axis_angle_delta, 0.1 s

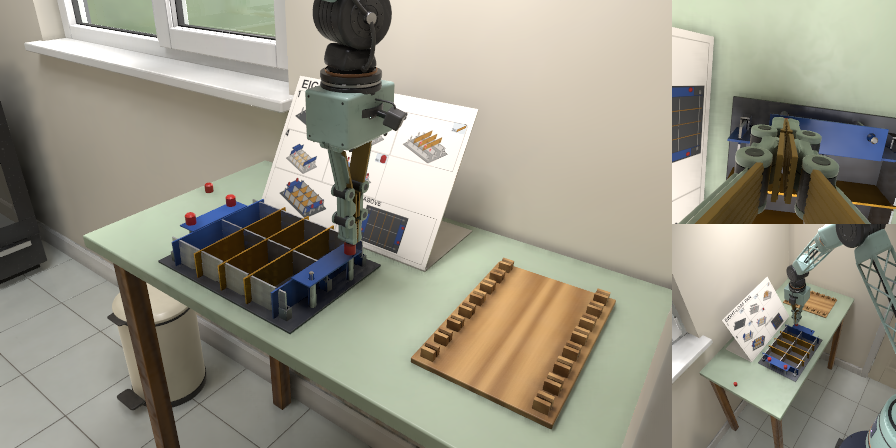R 744 -310 104, 0 0 -100, -100 0 0, 0. Base. Camera 105 -791 542, 69 55 -47, 62 -78 -1

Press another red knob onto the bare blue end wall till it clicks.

position: 0.0 0.0 0.2; rotation: 0.78 -0.41 -0.47 0.1; gripper: 3.2
base: 0.0 0.0 0.0
